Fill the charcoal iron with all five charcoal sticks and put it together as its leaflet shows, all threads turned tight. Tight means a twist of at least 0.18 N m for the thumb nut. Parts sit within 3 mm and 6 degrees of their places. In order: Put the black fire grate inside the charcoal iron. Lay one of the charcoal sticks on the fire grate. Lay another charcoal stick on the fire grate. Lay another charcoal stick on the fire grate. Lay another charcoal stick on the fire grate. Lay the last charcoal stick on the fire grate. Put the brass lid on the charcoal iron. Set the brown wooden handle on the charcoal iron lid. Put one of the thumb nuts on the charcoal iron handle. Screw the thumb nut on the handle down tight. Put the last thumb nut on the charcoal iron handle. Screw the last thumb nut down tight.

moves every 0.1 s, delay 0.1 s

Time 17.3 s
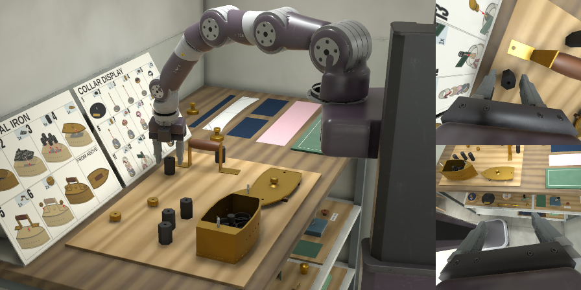C522 R639638666432573509514501599094e672530640 L465690698503599515599500483050e502585656

hold
hold
hold
L501497499
L501489499500500500494
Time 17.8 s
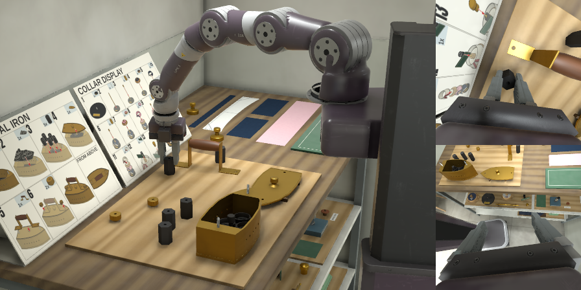C522 R639638666432573509514501599094e672530640 L465690698503599515599500483027e502585656

L502479496
L510470482500497500500
L518467466500494500500
L525472454500490500500
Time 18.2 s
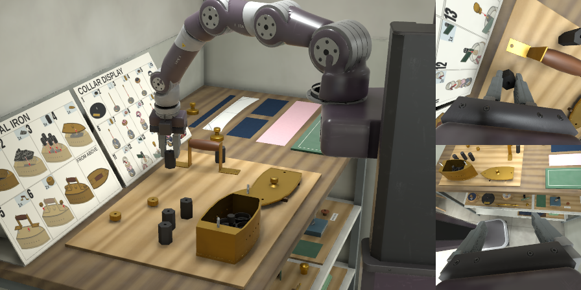C522 R639638666432573509514501599094e672530640 L467683695502599516599500485027e502575655

L528480448500487499500
L529487446499485499500
L529490446499484499500
L529492445499484499500
